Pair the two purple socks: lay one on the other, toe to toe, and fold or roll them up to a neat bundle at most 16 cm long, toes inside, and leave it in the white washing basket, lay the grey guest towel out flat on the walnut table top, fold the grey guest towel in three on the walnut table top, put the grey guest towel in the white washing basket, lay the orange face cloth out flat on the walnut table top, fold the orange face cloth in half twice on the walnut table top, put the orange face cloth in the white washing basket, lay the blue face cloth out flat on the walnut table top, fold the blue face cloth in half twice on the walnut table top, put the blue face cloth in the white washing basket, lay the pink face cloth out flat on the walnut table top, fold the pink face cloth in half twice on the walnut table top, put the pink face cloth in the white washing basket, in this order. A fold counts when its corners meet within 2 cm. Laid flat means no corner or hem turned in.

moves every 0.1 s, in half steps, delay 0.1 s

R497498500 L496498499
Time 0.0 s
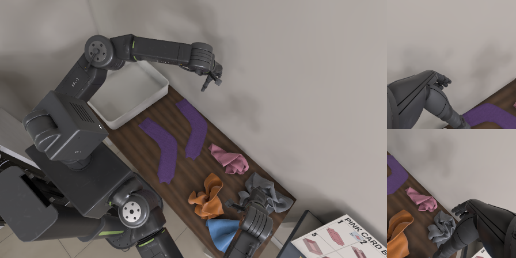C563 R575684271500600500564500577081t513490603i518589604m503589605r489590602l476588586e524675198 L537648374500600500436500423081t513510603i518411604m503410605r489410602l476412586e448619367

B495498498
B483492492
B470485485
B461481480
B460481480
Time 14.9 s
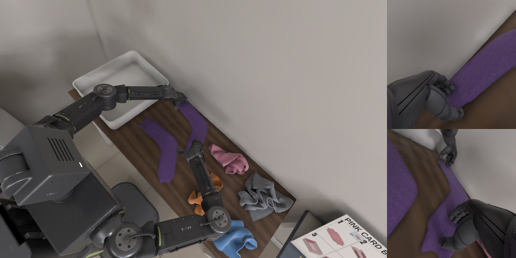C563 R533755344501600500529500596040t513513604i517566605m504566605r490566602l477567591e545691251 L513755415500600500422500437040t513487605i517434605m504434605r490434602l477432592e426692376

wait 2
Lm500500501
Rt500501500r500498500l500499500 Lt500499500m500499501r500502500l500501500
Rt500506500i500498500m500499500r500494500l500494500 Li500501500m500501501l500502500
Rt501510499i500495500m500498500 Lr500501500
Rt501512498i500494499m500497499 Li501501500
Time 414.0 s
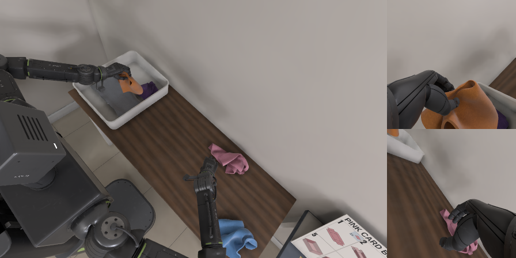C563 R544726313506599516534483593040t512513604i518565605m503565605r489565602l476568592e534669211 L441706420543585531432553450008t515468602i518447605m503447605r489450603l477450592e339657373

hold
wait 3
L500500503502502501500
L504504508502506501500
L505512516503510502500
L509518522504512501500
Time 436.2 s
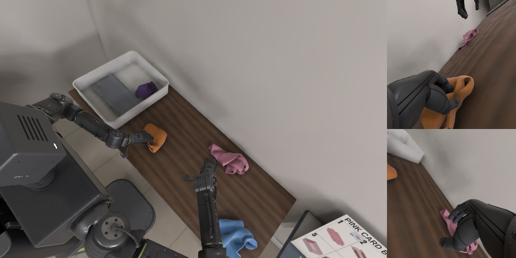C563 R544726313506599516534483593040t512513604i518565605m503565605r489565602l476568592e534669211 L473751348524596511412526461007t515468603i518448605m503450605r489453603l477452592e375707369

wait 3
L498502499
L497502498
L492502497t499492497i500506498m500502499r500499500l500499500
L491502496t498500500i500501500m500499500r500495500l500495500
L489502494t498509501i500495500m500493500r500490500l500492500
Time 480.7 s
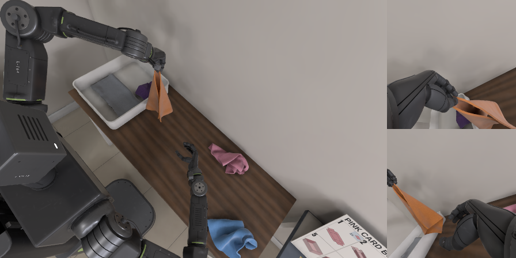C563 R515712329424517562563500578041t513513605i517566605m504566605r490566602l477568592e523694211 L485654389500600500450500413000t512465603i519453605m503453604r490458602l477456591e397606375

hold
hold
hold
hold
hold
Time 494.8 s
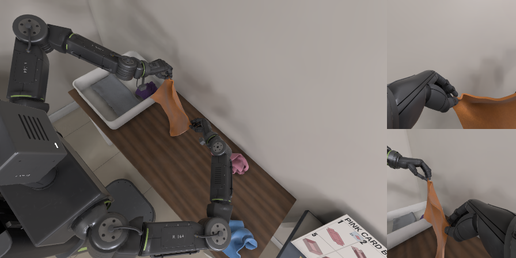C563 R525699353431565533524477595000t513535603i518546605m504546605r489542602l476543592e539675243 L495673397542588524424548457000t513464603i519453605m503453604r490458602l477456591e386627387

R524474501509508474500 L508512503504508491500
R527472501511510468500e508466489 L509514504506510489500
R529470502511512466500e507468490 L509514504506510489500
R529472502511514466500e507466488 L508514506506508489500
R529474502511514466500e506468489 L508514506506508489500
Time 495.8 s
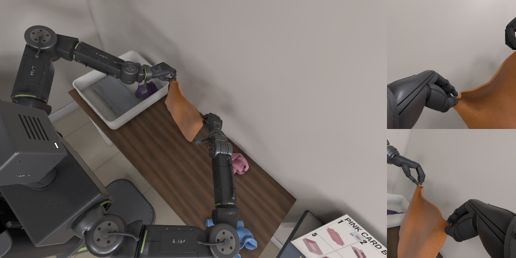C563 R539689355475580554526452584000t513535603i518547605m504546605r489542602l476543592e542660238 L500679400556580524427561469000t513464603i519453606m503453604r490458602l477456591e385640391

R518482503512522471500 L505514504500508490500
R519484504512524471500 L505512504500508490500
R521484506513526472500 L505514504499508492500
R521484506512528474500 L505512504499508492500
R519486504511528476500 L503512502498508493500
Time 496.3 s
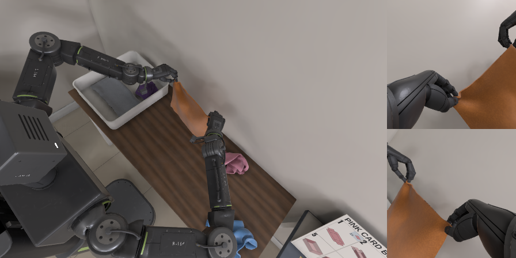C563 R545685357505577563529438573000t513535603i518547605m504546605r489542602l476543592e540670237 L502683401563575519429566473000t513464603i519453606m503453604r490458602l477456591e385647392

R515490504509522482500 L500510503498506493500
R509494502505516486500 L499506502498504496500
R503496500503508492500
hold
hold
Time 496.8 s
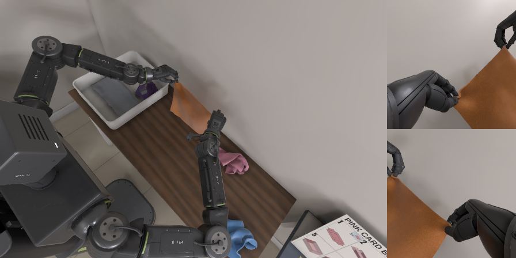C563 R547684358517574565531433568000t513535603i518547605m504546605r489542602l476543592e539676238 L502684402565574517430567474000t513464603i519453606m503453604r490458602l477456591e384650392

hold
R498498499
hold
hold
hold
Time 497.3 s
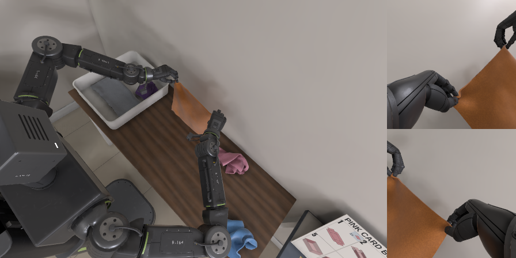C563 R547684358517574565531433568000t513535603i518547605m504546605r489542602l476543592e539676238 L502684402565574517430567474000t513464603i519453606m503453604r490458602l477456591e384650392

hold
hold
hold
hold
hold
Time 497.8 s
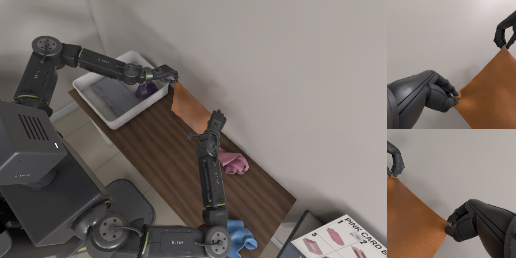C563 R547684358517574565531433568000t513535603i518547605m504546605r489542602l476543592e539676238 L502684402565574517430567474000t513464603i519453606m503453604r490458602l477456591e384650392

hold
hold
hold
hold
hold
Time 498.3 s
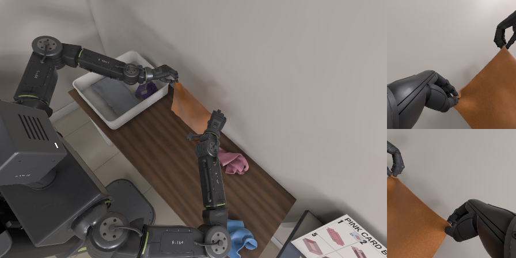C563 R547684358517574565531433568000t513535603i518547605m504546605r489542602l476543592e539676238 L502684402565574517430567474000t513464603i519453606m503453604r490458602l477456591e384650392

hold
hold
R498506499 L500504497
R498514499 L500514497
R497528498 L497528498e506518502
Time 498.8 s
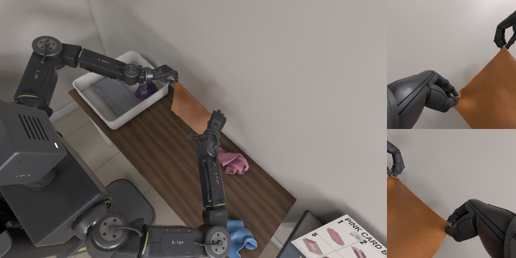C563 R548686358517574565530433568000t513535603i518547605m504546605r489542602l476543592e539676238 L502686401565574517430567474000t513464603i519453606m503453604r490458602l477456591e384651392

R495538496 L495540496e504526501
R492548491e491526496 L493546492e502532501
R488552486 L488552486e498538499
R478550476 L477550475
R464552465497500500500 L465552463500500503500
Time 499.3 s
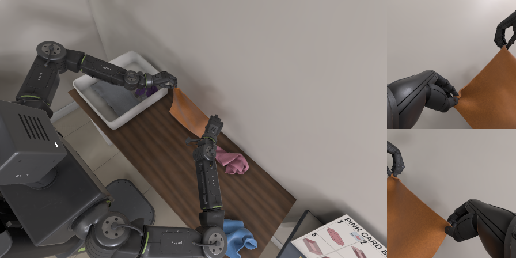C563 R546696356517574565530433568000t513535603i518547605m504546605r489542602l476543592e536682236 L500695399565574517430567474000t513464603i519453606m503453604r490458602l477456591e383658392

R452552454496500502500 L455552453499500504500
R447552447496500502500 L447552447498502506500
R447552445495500504500 L447554445498502506500
R447554445493500502500 L447554445498500506500
R450556447493500502500 L450556447497500508500e475518493
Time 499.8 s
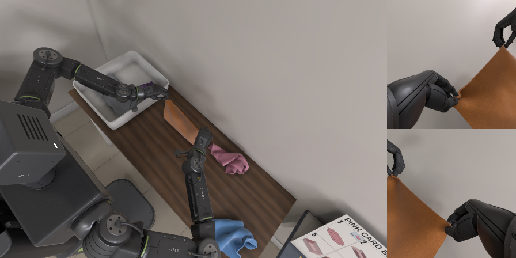C563 R534709343516577562532437570000t513535603i518547605m504546605r489542602l476543592e532689226 L488709387562577516427563474000t513464603i519453606m503453604r490458602l477456591e376664390

R450558450493500502500 L451556448e478518493
R452558451492500504500 L452558451497500508500
R452558451492500504500e481512466 L452558451497500508500
R452560451492500504500e483510467 L452560451496500509500
R452560451492500504500 L452560451496502509500
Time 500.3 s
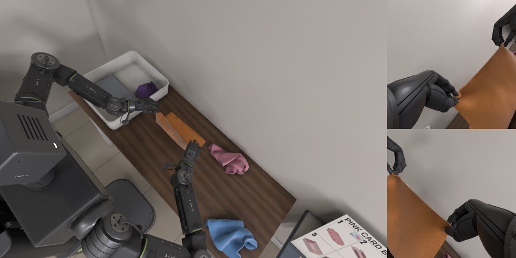C563 R523722332514581557534441574000t513535603i518547605m504546605r489542602l476543592e527692217 L478722376557581514424558472000t513464603i519453606m503453604r490458602l477456591e371669388

R452558454492500504500 L453558452496500509500
R455554456492498504500 L457556455497500508500
R459554459492500504500 L460552457498500509500
R462552461492500504500 L463552459498500509500
R465550463492500504500 L466550462496502509500e501516496
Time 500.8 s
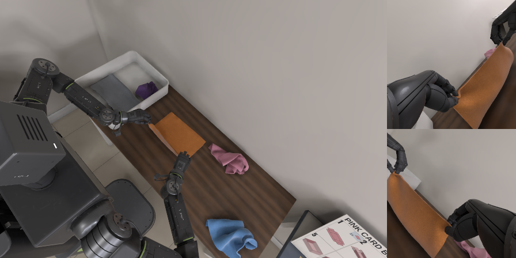C563 R514734324512584553535446577000t513535603i518547605m504546605r489542602l476543592e522696211 L469733368552584512421553471000t513464603i519453606m503453604r490458602l477456591e368675386

R467546465490500503500 L467548465496502509500
R469544469490500503500 L469544469497500508500
R471540473492500504500 L472540471497500508500
R477532477 L480532477498500506500
R485522484496500502500 L485522484
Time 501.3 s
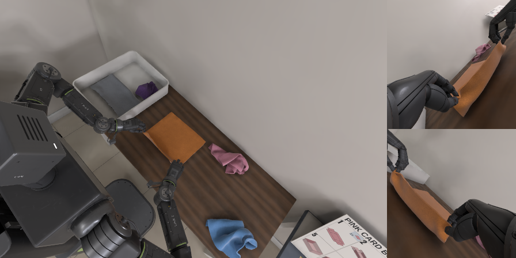C563 R508744317510587548536452580000t513535603i518547605m504546605r489542602l476543592e518698208 L463744360547588510417548470000t513464603i519453605m503453604r490458602l477456591e368678385

L492510491500500503500
R495504496
hold
hold
hold
R505496504499500502500 L503496502498498503500
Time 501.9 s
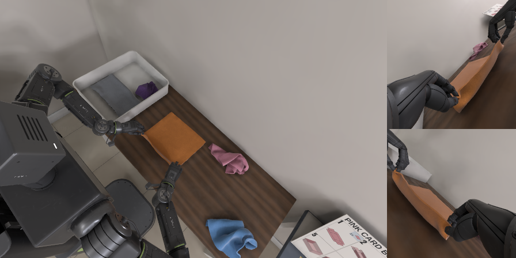C563 R507745316509588547536453580000t513535603i518547605m504546605r489542602l476543592e518698207 L462745360546588510417547470000t513464603i519453605m503453604r490458602l477456591e368679385

R513490510495502504500 L510490507495498506500
R526482522490504507500 L520482517492494511500
R536474532484506511500 L529474525488492513500
R540464540480508513500 L534466531484490518500
R540458540478508513500e544472558 L536458532483490520500e536450525
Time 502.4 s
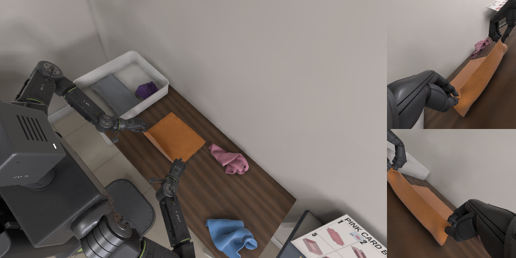C563 R514740322505593537543464583000t513535603i518547605m504546605r489542602l476543592e523696214 L467740365537593504415535462000t513465603i519453605m503453604r490458602l477456591e371675387

R538450539476508515500e544468561 L536450535480488520500
R538444539478510516500e541468561 L537444538480488520500
R538444539478510516500 L538444539478486519500
R535450539478510516500 L538450539477486520500
R535462537477510518500 L537464538476484519500
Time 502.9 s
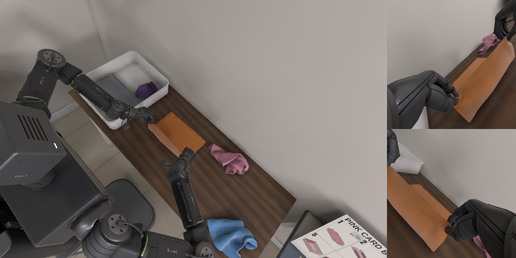C563 R522730331495598521552485584000t513535603i518546605m504546605r489542602l476543592e532690227 L475729373523597491415515449000t513465603i519453605m503453604r490458602l477456591e380662391

R535476537477512520500 L537476538476484519500
R535486537477512520500 L535486537473482519500
R535490537476512522500e509494544 L535490537473482519500e556458502
R533492535476512522500e509486567 L533494535471482518500
R533496535477514523500e507484568 L531496536472480517500
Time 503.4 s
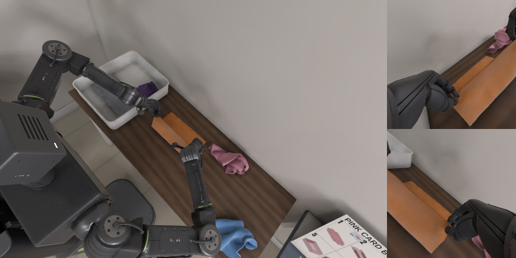C563 R530727339480598503560510579000t513535603i518546605m504546605r489542602l476543592e534687241 L483727381511595472422491438000t512465603i519453605m503453604r490458602l477456591e391653392

R533506535479514522500e507480568 L532506534471480515500
R533518533479514522500e503480565 L531518536471480515500
R533534533479512522500e497488568 L530534533471480515500
R533544533479512522500e490496570 L530544533472478514500
R533550533482514521500e486496572 L530550533473478512500
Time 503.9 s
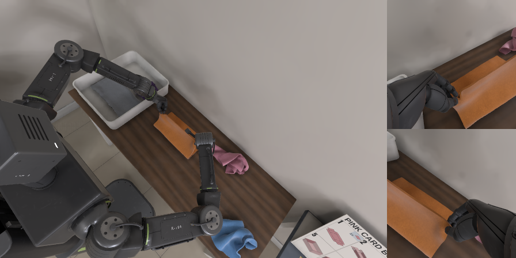C563 R537734346462592490563534570000t512535603i518546605m504546605r489542602l476543592e535684256 L490733388506588452436467431000t512465603i519453605m503453604r490458602l477456591e402654391

R533550533482514521500e482490577 L529552535472478511500
R533548533484514521500 L529548535473478509500
R533544530486512519500 L527546533474480508500
R525534524489510514500 L522536524480484507500
R516524515491508508500 L514526515486488505500
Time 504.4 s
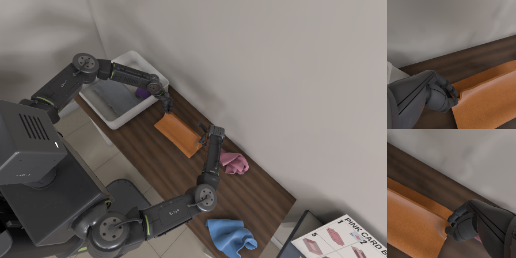C563 R543743353447583484563551559000t512535603i518546605m504546605r489542602l476543592e529683273 L497743395508577437449449431000t512465603i519454605m503453604r490458602l477456591e413666388

R508512506495504504500 L507512508
R502504501
hold
hold
hold
hold
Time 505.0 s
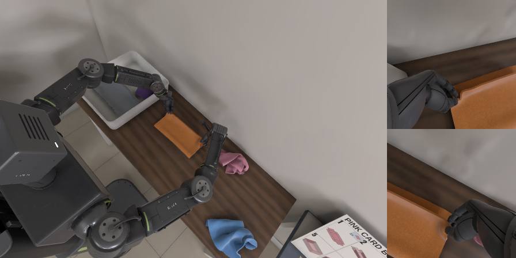C563 R544745354446582483563553557000t512535603i518546605m504546605r489542602l476543592e527683277 L497744396509576436450447431000t512465603i519454605m503453604r490458602l477456591e415668387

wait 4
R501502498503500500500 L500502500500498500500
R503506502 L503506502497498500500
R508514506505500496500 L507514508496496502500
R510520510505500494500 L512520511494496501500
R514524511506500492500 L515524514494496501500
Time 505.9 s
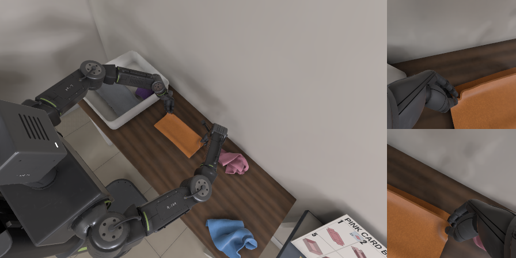C563 R546748355448584485564550559000t512535603i518546605m504546605r489542602l476543592e526684279 L499747398510574434452445431000t512465603i519454605m503453604r490458602l477456591e418671385

R513524512508500493500 L515522514494496501500
R510518510506498495500 L512518511496496502500
R506512505 L507514508
R502504501502500497500
L498502499500498500500
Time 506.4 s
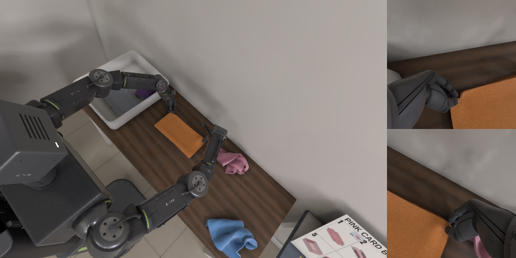C563 R548751358450586488565546561000t512535603i518546605m504546605r489542602l476543592e523685282 L501751400510573432454443432000t512465603i519454605m503453604r490458602l477456591e424676381

hold
R498498496501500498500
hold
hold
R498498499t502510496i499493497 L498496499t502490496i499508497
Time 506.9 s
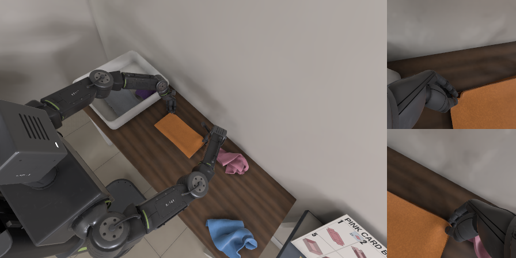C563 R548751358451586488565545561000t512535603i518546605m504546605r489542602l476543592e524685281 L501751400511572432454443432000t512465603i519454605m503453604r490458602l477456591e424676381

R500498500t502508497i499493498 L500496500t502491497i499507498
R502498504t501505498i500496498m500499499r500502500l500502500 L503496502t502494498i499505498m500501500r499499500l500498501
R505496504t501499500i500500499m499502500r500506500l499505500 L503498502t501501500i499500499m500498501r499495500l499494501
R505496504t500493501i500505500m499505500r500507500l500508500 L505498504t501507501i499495500m500495501r500493500l500493500
R503496502i500504500m500503500r500507500 L503496502t501506501i499497500m500497501r500494500l500494500
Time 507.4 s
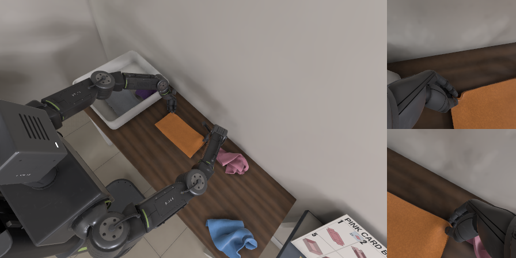C563 R549751359451586488565545561006t512531604i518549605m503550605r489548602l476549592e522684284 L503750402511572432454443432006t512469604i518451605m503450605r489452602l477450592e426677379

R503496502t500491501i500507500m500505500r500508500l501507500 L503496502t501509500i500493500m500494500r500493500l500494500
R502496501t500496500i500503500m500503500r500505500 L503496502t500504500i500497500m500498500r500496500l500496500
R499494502t500495500i500504500m500505500r500505500l500506500 L503494500t500506500i500495500m500495500r500494500l500494500
R500494500l500504500 L501494498t500503500m500497500l500496500
R500494500t500496500i500504500m500504500r500504500l500505500 L500494500t500504500i500496500m500495500r500495500l500495500
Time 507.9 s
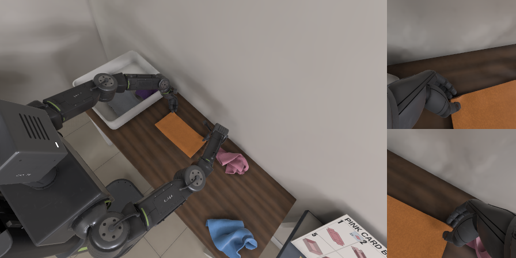C563 R550751360451586488565545561020t512523604i518555605m503556605r489556602l477558592e520683287 L504750403511572432454443432020t513477604i518444605m503444605r489444602l477442592e429677378

R498492499r500503500 L498492499m500498500l500497500
R497490498t500496500i500504500m500503500r500504500l500504500 L497490498503500500500t500503500i500497500m500497500r500497500l500497500
R496484495500500497500m500503500 L498484496506502499500t500503500i500497500r500498500l500498500
R495474494502498494500t501496500i500503500m500503500r500503500l500503500 L496474495511504498500t500503500m500497500r500498500l500497500
R495464494503498490500i500503500m500503500r500503500 L496462492517506500500t500503500i500498500r500497500
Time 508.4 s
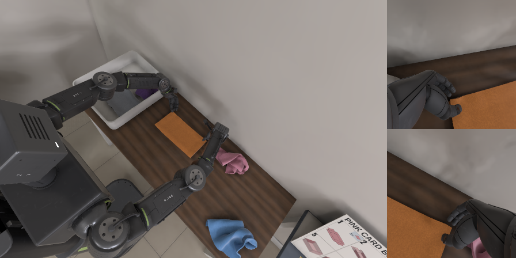C563 R550748360453588488566543561030t513518604i518560605m503560605r489561602l477563592e522683285 L504747403510575435453446430029t512481604i518440605m503440605r489440602l477438592e427675379

R493456492504496485500t500497500i500503500m500503500r500503500l500503500 L494454491524508501500r500498500e471444528
R490454493505496484500t500497500i500503500m500503500r500503500l500503500 L493452490528508499500i500498500m500498500r500498500l500499500e477436527
R489460492505496484500t500497500m500503500 L491458488528510499500
R489466492505496484500t500497500i500503500m500503500r500503500l500503500 L490466487527510498500t500501500l500499500
R486474492505496484500t500497500 L490472487526510499500
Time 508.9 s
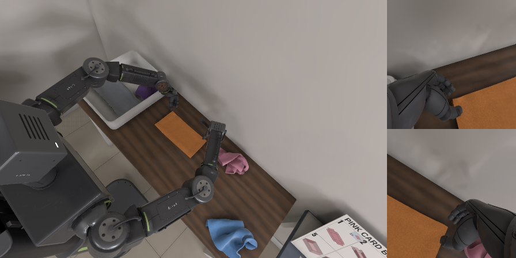C563 R549739359466593490569532564038t513514604i518565605m503565605r489565602l476567592e529681275 L502739401507587452448462424033t512483604i518438605m503438605r489437602l476436592e420662386

R483476492506494485500t500497500i500503500m500502500r500503500l500503500e517490475 L488476486524512498500t500502500i500499500r500499500l500499500
R479478492506492485500m500502500 L484478485524516498500
R474480491506490485500t500497500i500503500m500503500r500503500l500502500 L479480482525520497500m500499500l500499500
R468482489506488485500l500502500 L474482481525522497500e473474509
R466482489506488485500t500498500i500502500m500502500r500502500l500502500 L471484478526526495500l500499500e466486512
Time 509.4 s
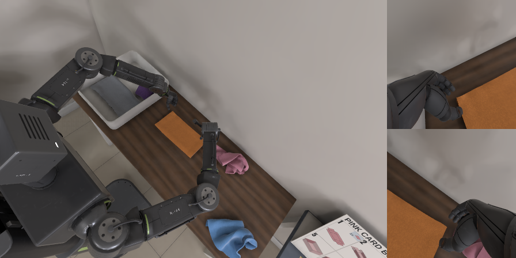C563 R545735357478597493568520571046t512510604i518569605m503569605r489569602l476571592e532680269 L499735399504595469437478425035t512484604i518437605m503437605r489437602l476435592e416653388

R463484489508486483500t500497500i500502500m500502500r500502500l501503500 L470486477526528495500e463494512
R460486490508484483500i500502500m500502500r500502500 L467488477528530493500e459490511
R458490489509484482500t500497500i500503500m500503500r500503500l500502500 L464490475526530492500
R458494489509484484500l500501500 L464494475522530491500
R466496492507488488500l500501500 L471496478516524492500
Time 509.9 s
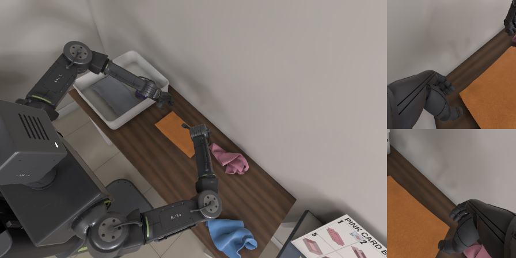C563 R537733356491600497562508578052t512507604i518572605m503572605r489572602l477574592e534680263 L492733395504599487422495437035t512485604i518437605m503437605r489437602l476435592e406651391

R475498493506492492500 L479496484512518494500
R487498498504496495500 L487498490
hold
L498500496500502500500
hold
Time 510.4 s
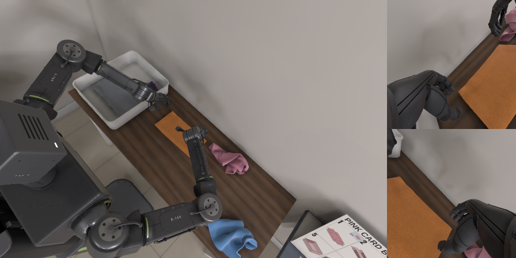C563 R534733355495600500559503581053t512507604i518572605m503572605r489573602l477575592e534681261 L490732393506599492417500444035t512485604i518437605m503437605r489437602l476435592e402651391

hold
R492502501500498500500t500498500i500502500m500502500r500502500l500501500 L494498495503502500500
R484506508 L487498490504504498500
R470514520500496497500t500495500i500505500m500505500r500505500l500504499 L478496483510508497500
R458520529501494496500t500498500i500501500m500502500r500501500l500502499 L468496476512510497500
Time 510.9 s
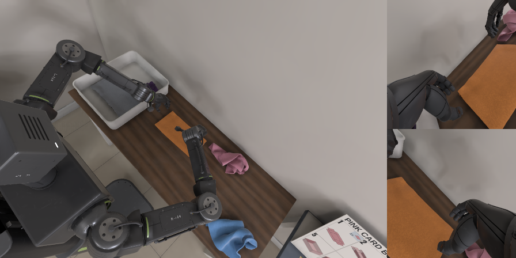C563 R532734357495600499558503581058t512504604i518575605m503575605r489575602l477576591e534682263 L488732392506600494416502446035t512485604i518437605m503437605r489437602l476435592e400652392

R451524535502492494500t500494500i500506500m500506500r500506500l500505498 L463494469515512494500
R451526535502494494500t500498500i500501500m500501500r500501500l500502499 L460494467515514494500
R455524533501494496500t500494500i500506500m500506500r500506500l500505498e477512540 L460496467513514492500e459510501
R461524528501496496500t500498500i500501500m500502500r500502500l500502499e479510537 L460498467512512491500e459512501
R469524521501496498500t500496500i499504500m500505500r500505500l500504498 L460498467510512490500
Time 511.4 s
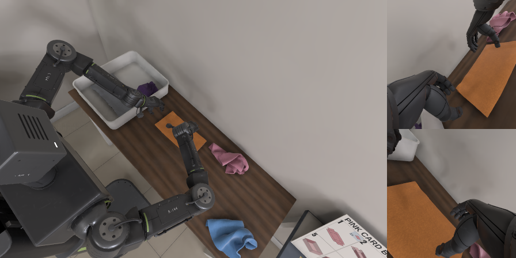C563 R522740365499600500554501584071t512498604i518581605m503581605r489581602l477582589e529685272 L479731385512599505411513456035t512485604i518437605m503437605r489437602l476435592e390654392

R476524515501498498500l500502499 L461498465508512489500
R480524510 L463498467506510489500
R485524506i500501500 L461500468506510489500
R488524506 L461500468506510489500
R491522506 L461502468504510488500
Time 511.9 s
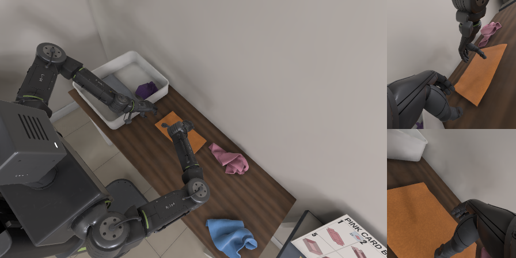C563 R518746368500600500553500585076t512495604i517584605m503584605r489584602l477584588e525689275 L471731379520597509410522464035t512485604i518437605m503437605r489437602l476435592e378659391

R492522504 L461502468504510488500
R492522504 L461502468504510488500
R493522502500500500500 L461502468504508488500e457512487
R494520501 L463502467503508490500
R497518500499500502500 L464504468503506490500
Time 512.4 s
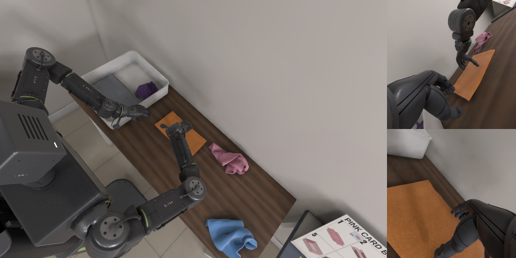C563 R516751369500600500553500585076t512495604i517584605m503584605r489584602l477584588e523691277 L463732373530595510410532471035t512485604i518437605m503437605r489437602l476435592e367663388

R497518500 L467504470503506490500
R498514499 L474504478502504491500
R500510497 L482502484502504494500
L490502490
Rm501499500
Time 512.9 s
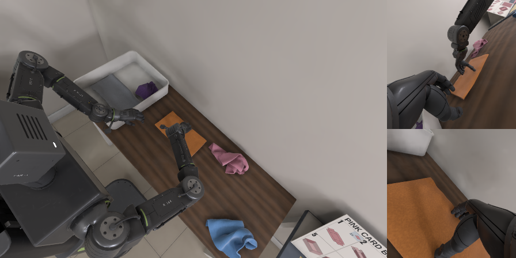C563 R516754369499600499553501585076t512495604i517584605m503584605r489584602l477584588e522692277 L458732368536593511411538474035t512485604i518437605m503437605r489437602l476435592e361665386

hold
Rt501499500
Ri500499500m501499501
L500498497
hold
R498502496499498502500 L498498496
R495502494499494502500i501499501 L493500492500500497500
R490502490499488502500t501500501 L484502485501502496500
R485502484497480500500 L474504478502502494500
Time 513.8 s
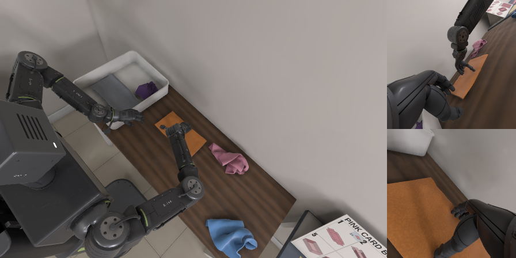C563 R516754369499600499552501586077t513495604i518584605m503584605r489584602l477584588e522692277 L457733368537592511411538474035t512485604i518437605m503437605r489437602l476435592e360666385

R480502480497474500500 L467506470502504491500
R477502477499470502500i500499500m500499500r500498500 L464506468503504490500
R478502476500470500500t499505501i499497501m500498500r500495500l500496502 L463508467503504490500
R478502476499470502500t499511501i499495501m500497500 L464508465503504490500
R478502476499470502500t500514501i500493501m500496500e516486485 L465510466503504490500
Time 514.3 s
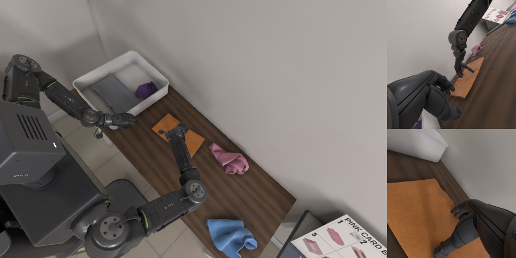C563 R512753365500600499534501594073t513498606i517584606m503584605r489581602l477582589e525691272 L450734361543589512413545478035t512485604i518437605m503437605r489437602l476435592e352668381

R478502476499468502500 L467510467503504490500
R478502476499468502500t500504500r500498500l500499501 L468510466502504491500
R480502477499468502500t500498500i500498500m500498501r500497500l500498501 L470510467502502491500
R478502476499468502500t500495499m500498500r500497500l500498501 L473510467502502491500
R478502476500468500500t500494499i500500499m500499500 L473510467502502491500
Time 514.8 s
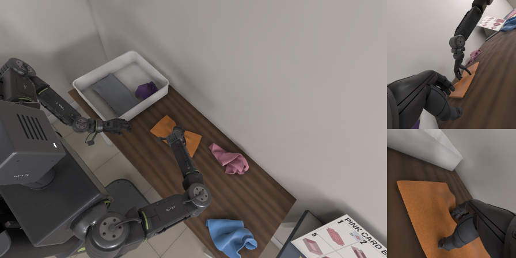C563 R507753361500600499511501599059t513508606i517579606m503581605r489577602l477579590e528688269 L443736354550586512416552481035t512485604i518437605m503437605r489437602l476435592e349669378

R478504476500468500500t500494499 L474510468502504491500
R478502476499470502500m500499500r500498500l500498501 L474512468502504491500
R478502476499470502500 L477512467502504491500
R478502476499468502500r500498500 L479512469502502491500
R478502476500468500500 L479512469502502491500
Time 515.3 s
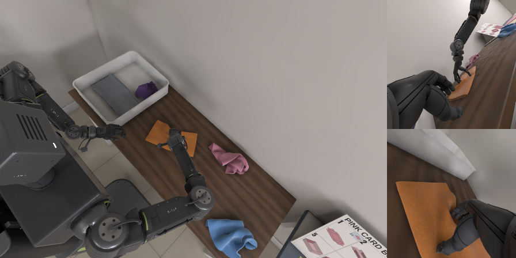C563 R502754356500600499487501599065t512503605i517580605m503580605r489575602l477576591e531686267 L438739348556582512420558483035t512485604i518437605m503437605r489437602l476435592e348672377

R480502477498468499500 L479512469502502491500e496520492
R478502476497468500500 L479514469502502491500e497522490
R478502476497468500500t500498499 L479514472500502493500
R478500476499470502500 L482514471500502493500
R478502476500468500500e506482505 L482514471502500494500
